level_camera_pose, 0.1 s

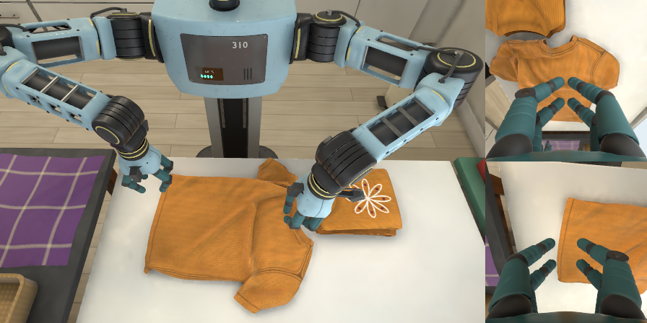R -219 627 348, 1 100 0, 100 -1 5, 31, tips 19 -23 132, 19 24 131, -19 24 131, -19 -24 131. L 110 607 254, -21 98 0, -2 -1 -100, 4, tips 18 10 131, 19 -10 131, -19 -10 131, -19 10 131. Base. Camera 749, -1 84 54, 100 1 0
R445657337501600500600499505031t500500500i500500500m500500500r500500500 L527652314479598500498499400004t500500500i500500500m500500500r500500500 B500500500

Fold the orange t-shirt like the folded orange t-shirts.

R444663335505600500600495500031 L527652314479598500498500400004r500500501
